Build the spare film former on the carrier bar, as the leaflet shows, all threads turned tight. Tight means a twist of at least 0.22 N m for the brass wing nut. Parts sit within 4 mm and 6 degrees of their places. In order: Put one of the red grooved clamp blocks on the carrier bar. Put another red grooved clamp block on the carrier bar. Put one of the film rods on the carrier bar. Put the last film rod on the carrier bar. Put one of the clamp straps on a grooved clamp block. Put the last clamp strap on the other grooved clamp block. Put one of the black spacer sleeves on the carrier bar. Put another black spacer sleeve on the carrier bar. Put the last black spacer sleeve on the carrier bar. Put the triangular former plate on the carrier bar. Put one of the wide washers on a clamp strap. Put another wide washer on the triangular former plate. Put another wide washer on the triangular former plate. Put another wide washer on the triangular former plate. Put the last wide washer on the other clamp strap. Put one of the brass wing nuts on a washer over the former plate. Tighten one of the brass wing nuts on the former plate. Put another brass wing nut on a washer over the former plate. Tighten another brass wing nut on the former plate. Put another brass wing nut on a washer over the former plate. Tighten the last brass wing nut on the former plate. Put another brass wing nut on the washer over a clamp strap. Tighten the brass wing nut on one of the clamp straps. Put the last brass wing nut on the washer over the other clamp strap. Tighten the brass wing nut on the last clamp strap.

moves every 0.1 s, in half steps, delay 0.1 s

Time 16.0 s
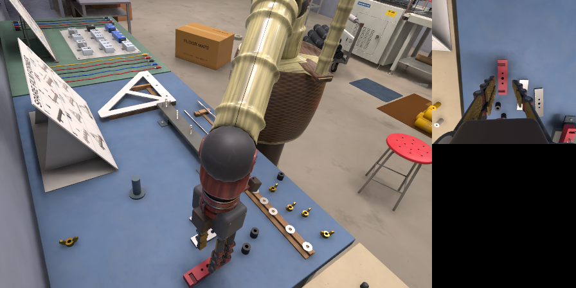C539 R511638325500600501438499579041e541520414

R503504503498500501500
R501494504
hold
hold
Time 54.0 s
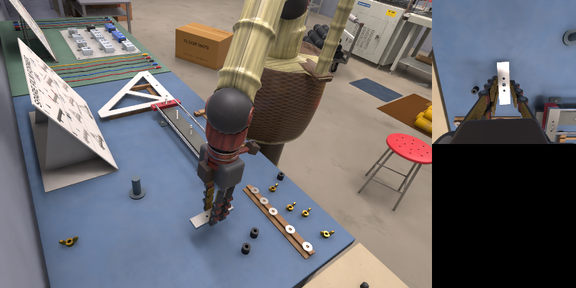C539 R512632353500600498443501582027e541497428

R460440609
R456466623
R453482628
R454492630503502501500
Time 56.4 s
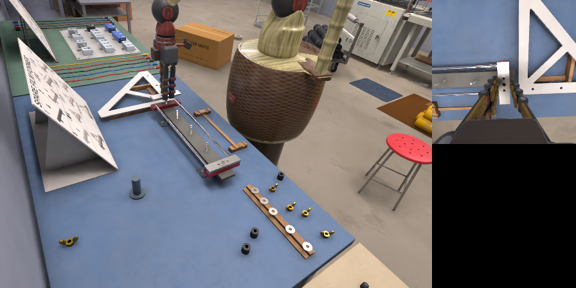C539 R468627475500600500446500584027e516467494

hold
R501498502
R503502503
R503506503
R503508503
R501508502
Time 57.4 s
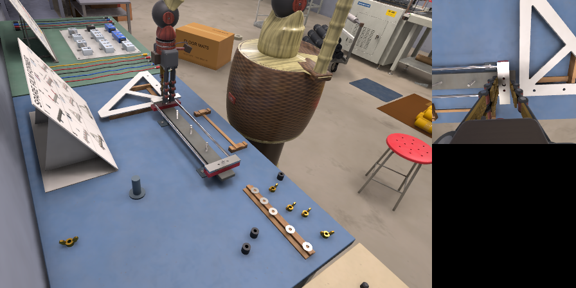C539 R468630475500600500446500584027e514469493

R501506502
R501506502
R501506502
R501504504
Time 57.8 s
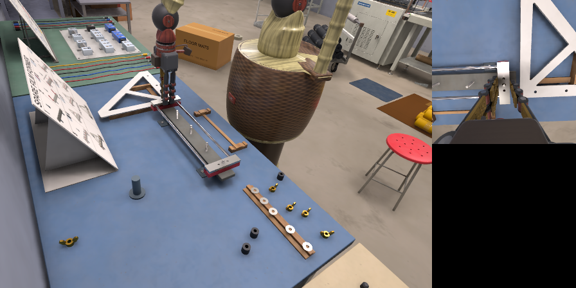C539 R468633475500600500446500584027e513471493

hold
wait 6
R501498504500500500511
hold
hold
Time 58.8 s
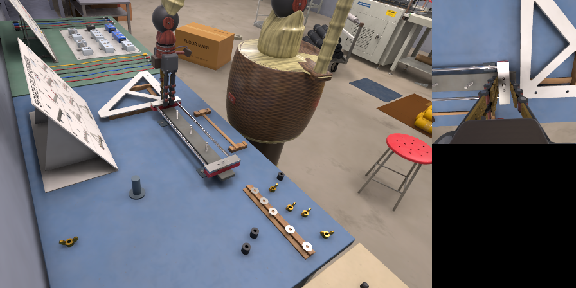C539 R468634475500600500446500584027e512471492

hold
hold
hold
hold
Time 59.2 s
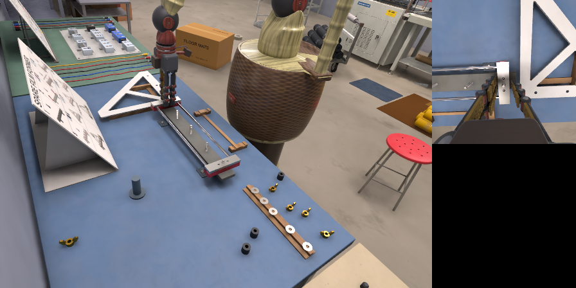C539 R468634475500600500446500584038e512471493

hold
R503486501
R501466502
R518452490500500500496
R548454467
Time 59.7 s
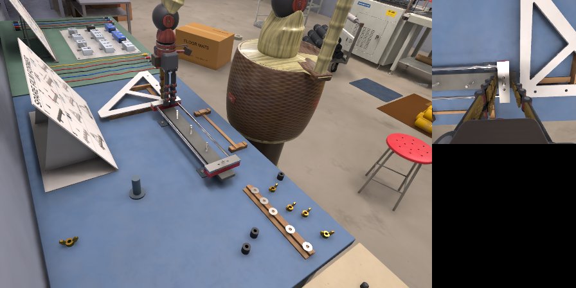C539 R468631475500600500446500584038e514470493

R582468444
R600482427
R610492422
R612498419
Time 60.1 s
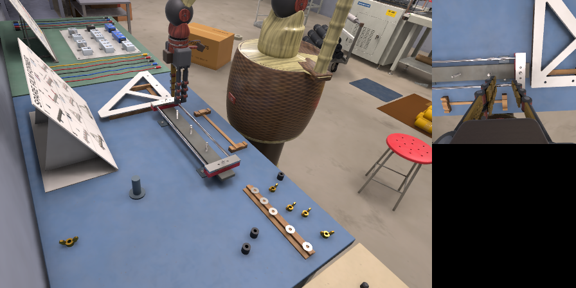C539 R481625465499600500446499584037e525463489

R610498422
R610498422
R613498423
R614498420
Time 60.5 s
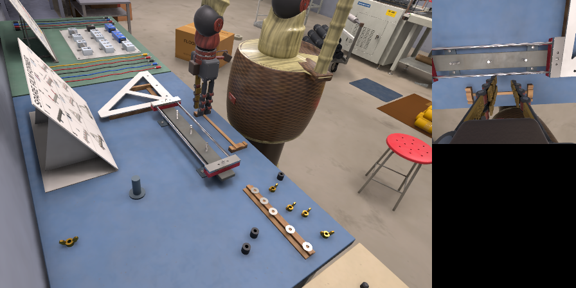C539 R503625448499600501446499584034e537462480

R612498421
R612498421
R612498421
R612498421
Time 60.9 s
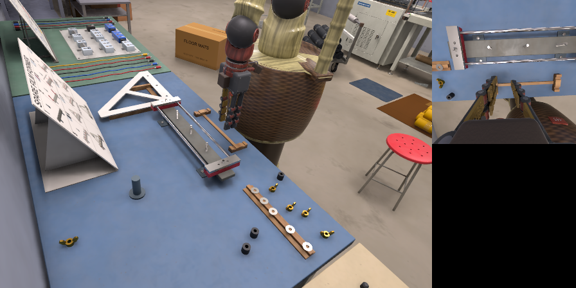C539 R525625432499600501446499584034e548461471

R612500419
R612502421
R610512422
R607524423
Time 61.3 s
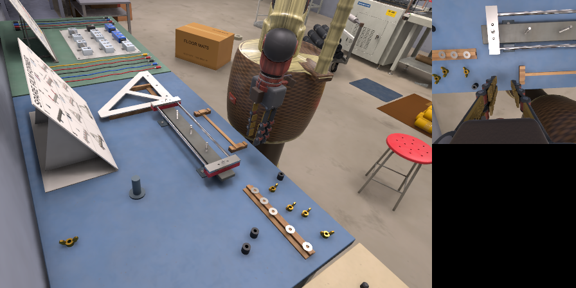C539 R547625415499600500446499584034e560464463

R590544435
R566560454
R540562475
R519548489
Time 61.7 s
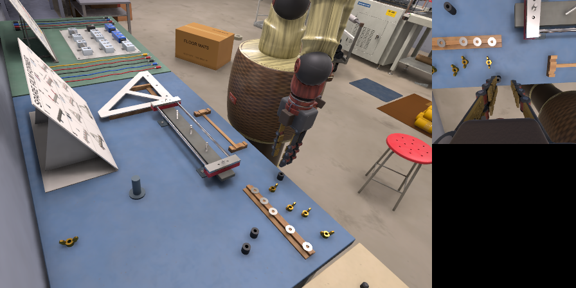C539 R565633402499600501446499584034e569472450

R506528498
hold
hold
hold
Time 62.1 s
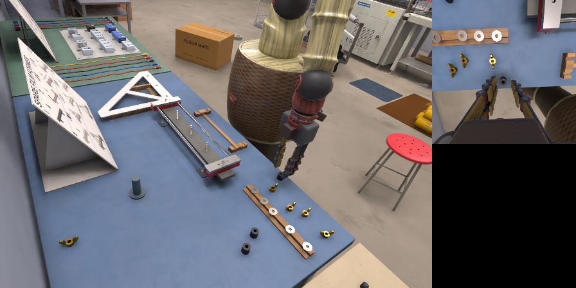C539 R568640400500600500446500584034e570477446

hold
hold
R501498502
R501498502
R501498502
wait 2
R501508502
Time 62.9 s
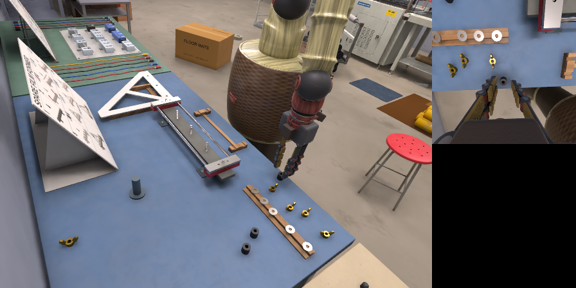C539 R568641400500600500446501584034e570477445

R503518501
R501526502
R500522500499500503500
R501518502
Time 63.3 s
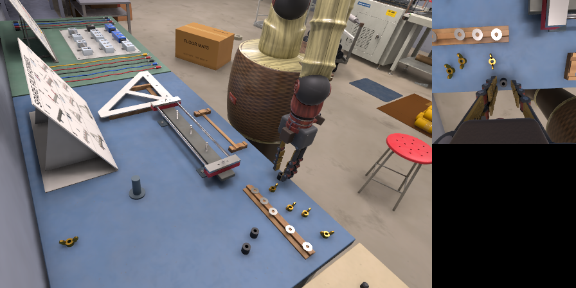C539 R568644400500600500446500584034e570480443

R503510503498500501475
hold
hold
hold
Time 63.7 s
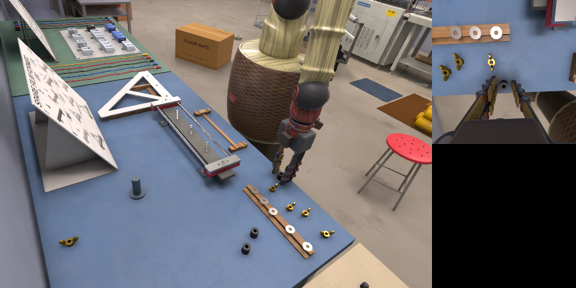C539 R568647400500600499446500584034e570482442

R501498502
hold
hold
hold
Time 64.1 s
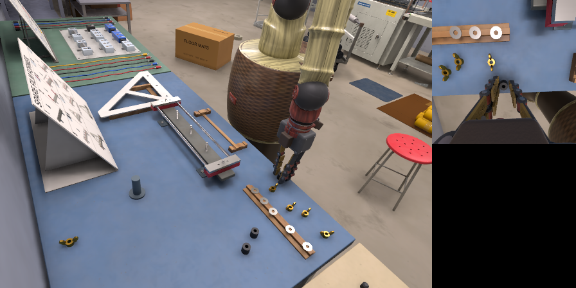C539 R568647400500600499446501584020e570482441

hold
hold
R501494502
R499486503
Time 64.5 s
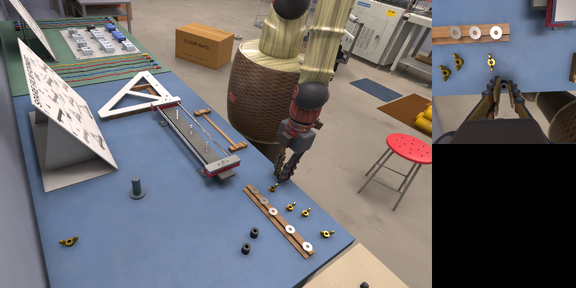C539 R568647400500600499446501584017e570482441

R499472504
R492448507
R482424510
R460408520
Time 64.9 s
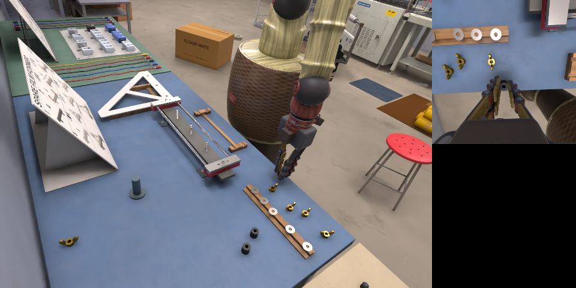C539 R567643400500600499446501584017e570478445

R440406529
R415422542
R396444549
R384468557
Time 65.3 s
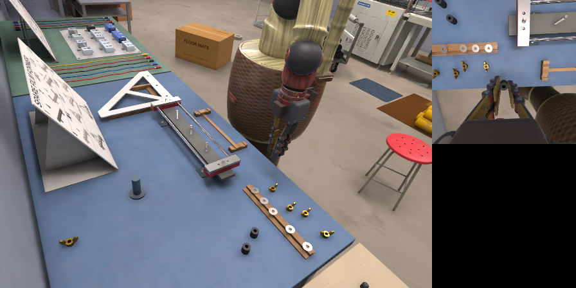C539 R556625405500600498446502584017e564465458

R379484559
R377494560
R376498562
R377498562
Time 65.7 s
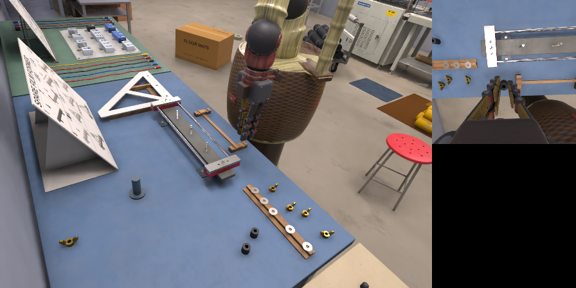C539 R532621417501600498446502584017e552462467

R379500561
R386504556
R396510553
R417516541
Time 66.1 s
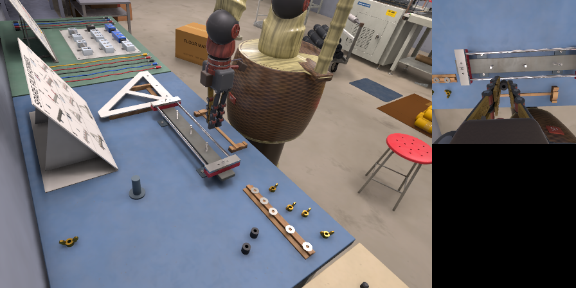C539 R508622428501600498446502584017e540463472

R439518532
R467516520
R482510510
hold
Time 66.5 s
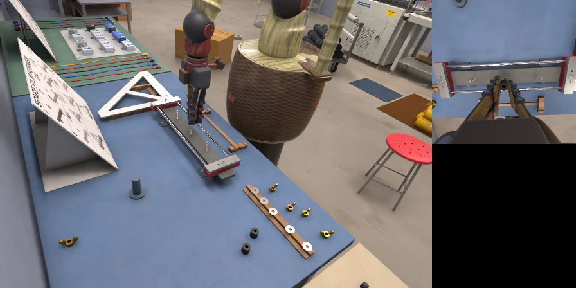C539 R494625435500600499446501584017e532466473

R499500504
hold
hold
R501498502
R501500502
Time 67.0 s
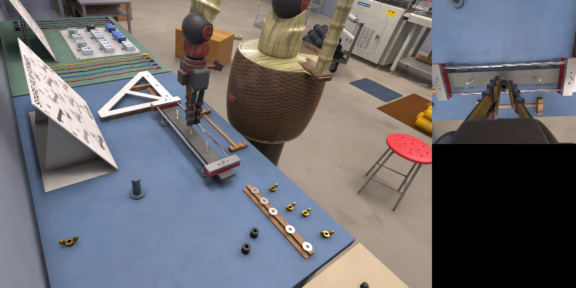C539 R494626435499600499446500584017e531466473

R501504502502500499500
R503508501
R503508501
R501508502
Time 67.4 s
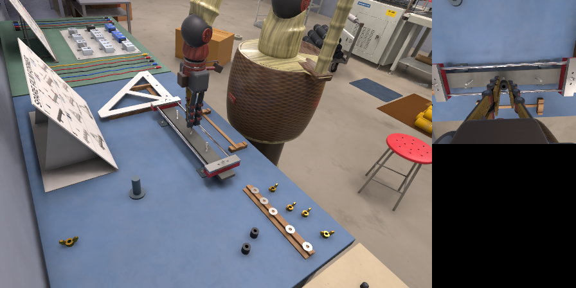C539 R494628435500600500446500584017e530467472

R501508502
R501508504
R501504502
hold
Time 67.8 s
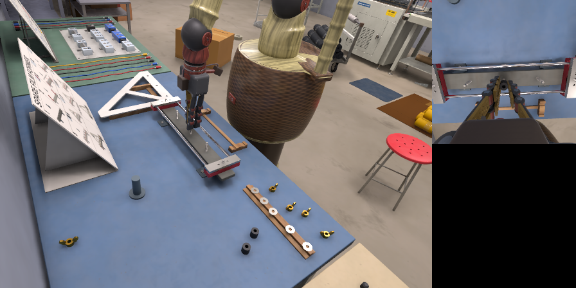C539 R494630435500600500446500584017e529469471

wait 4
R501496504
hold
hold
hold
R501508502
R501520502
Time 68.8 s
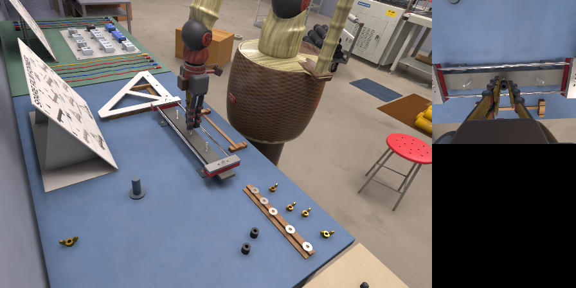C539 R494630435500600500446500584017e529469471

R501526504
R501522504
R501516504
R501510504498500501510
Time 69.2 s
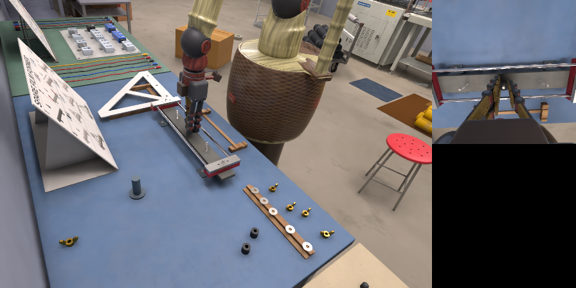C539 R494636435500600500446500584017e527472468

hold
hold
hold
hold
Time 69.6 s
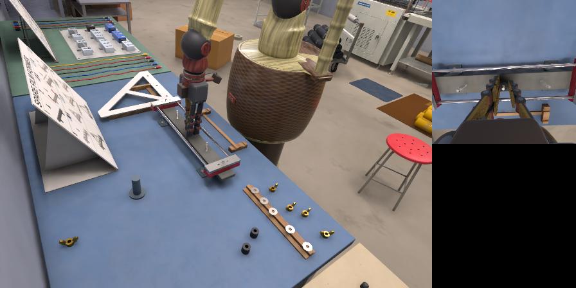C539 R494637435500600500446500584023e526473468

hold
R503494501
R503476501
R503456497500500500506
R515444471
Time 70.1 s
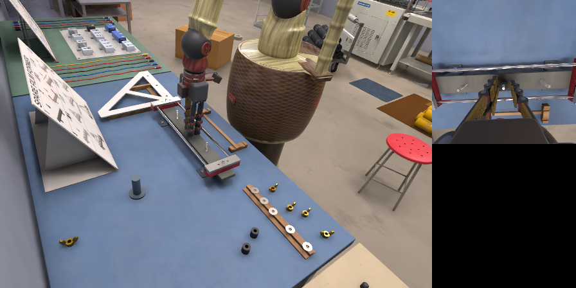C539 R494636435500600500446500584027e527473469

R535448441
R553464408
R563484389
R568496379
